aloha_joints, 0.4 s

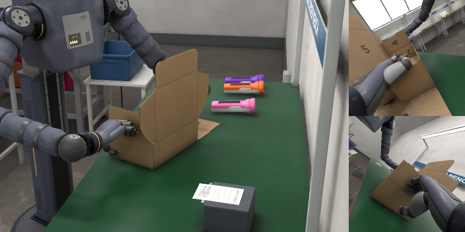R joints 36 49 -46 75 142 -77 -101, 486 -191 842, 0 70 -72, -9 71 69, 50, tips 15 14 124, 21 79 125, 4 79 125, -12 80 122, -28 82 110. L joints 22 30 -32 91 97 -66 -63, 452 55 775, -11 -49 -87, -15 87 -47, 48, tips 48 -86 64, 27 -143 97, 4 -154 102, -17 -145 97, -39 -125 83. Torso joints 648. Base. Camera 1456 -1182 1478, -57 73 -37, 79 61 -1
[0.382, 0.518, -0.566, 1.580, 1.698, -1.156, -1.091, 0.50, 0.048, -0.086, 0.064, 0.027, -0.143, 0.097, 0.004, -0.154, 0.102, -0.017, -0.145, 0.097, -0.039, -0.125, 0.083, 0.627, 0.849, -0.801, 1.308, 2.477, -1.337, -1.767, 0.52, 0.015, 0.014, 0.124, 0.021, 0.079, 0.125, 0.004, 0.079, 0.125, -0.012, 0.080, 0.122, -0.028, 0.082, 0.110, 0.648, 0.000, 0.000, 0.000]

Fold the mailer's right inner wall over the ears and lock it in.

[0.369, 0.503, -0.558, 1.536, 1.724, -1.165, -1.139, 0.50, 0.049, -0.085, 0.064, 0.027, -0.143, 0.097, 0.004, -0.154, 0.102, -0.017, -0.144, 0.097, -0.039, -0.126, 0.082, 0.679, 0.830, -0.849, 1.407, 2.391, -1.201, -1.730, 0.54, 0.015, 0.014, 0.124, 0.021, 0.081, 0.126, 0.004, 0.081, 0.126, -0.012, 0.081, 0.122, -0.028, 0.082, 0.110, 0.648, 0.000, 0.000, -0.001]
